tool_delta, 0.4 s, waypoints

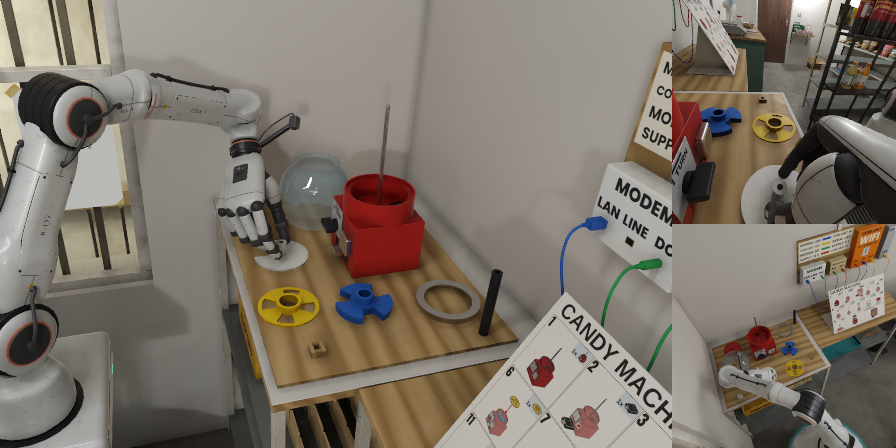R -84 662 1032, 42 90 -9, -22 0 -98, 21, tips 21 37 177, 22 96 178, 8 62 106, -14 57 94, -30 55 85. Base. Camera 701, 3 51 86, 100 -5 0

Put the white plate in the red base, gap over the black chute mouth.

R500499500500500500493t500507500i500493500m500500500r500500500l500501500 B500500500
